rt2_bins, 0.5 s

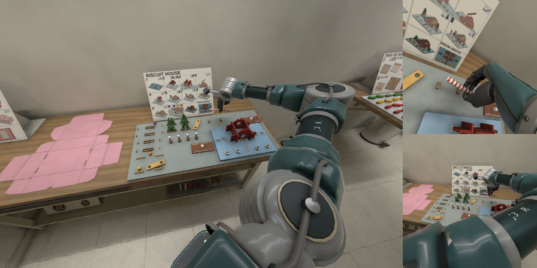R 498 -573 130, 1 0 -100, 70 -72 1, 8, tips 15 33 125, 24 56 126, 6 55 126, -10 41 59, -21 41 53. Base. Head -43 49. Camera 109 -60 631, 48 -45 -75, -68 -73 0

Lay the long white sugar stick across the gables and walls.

0 96 127 139 129 128 59 255 128 128 128 128 128 128 128 128 128 128 128 128 128 128 128 128 128 128 128 128
